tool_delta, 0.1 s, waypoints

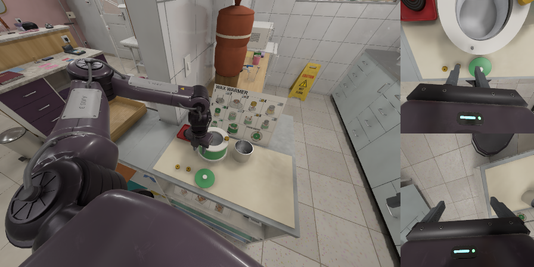R 516 354 62, 0 100 0, -83 0 55, 110. L -5 537 377, 0 100 1, 87 0 -49, 36. Base. Head 34 48. Camera 690, 0 74 67, 100 0 0

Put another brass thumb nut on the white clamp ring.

R500500500500500500500 L467480530500499456500 B500500500
